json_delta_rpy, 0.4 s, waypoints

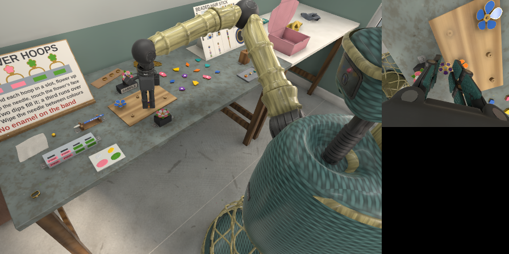R 635 -306 80, 1 -2 -100, 30 -95 2, 28. Base. Camera 391 396 706, 5 -69 -72, -99 -15 7

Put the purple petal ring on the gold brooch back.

{"arm": {"position": {"x": -8.3, "y": 23.9, "z": 0.9}, "rotation": {"roll": 0.5, "pitch": 0.6, "yaw": 1.0}, "grip": 0.22}}
